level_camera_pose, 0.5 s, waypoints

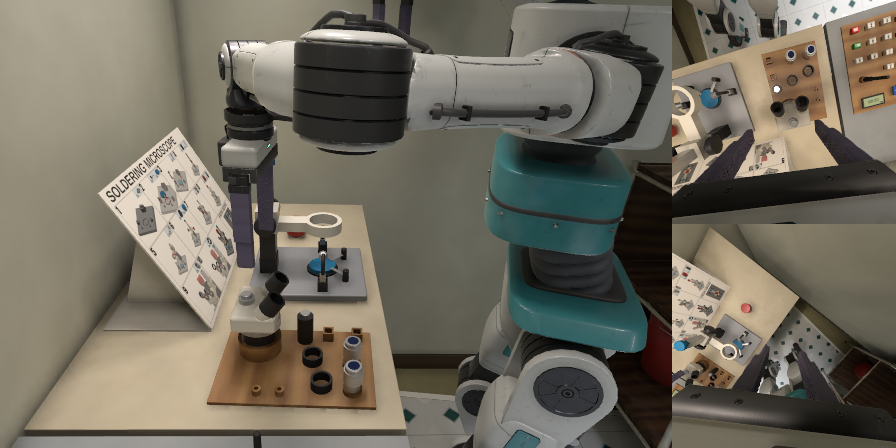R 122 101 1082, 0 100 0, 87 0 49, 53. L -114 332 626, 0 100 0, -10 0 -100, 112. Base. Camera 535, 1 43 90, 100 -3 0
R531525520500600500587500549053 L472583406500600500490500400112 B500500500

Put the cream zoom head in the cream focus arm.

L472593401500600500499500400112
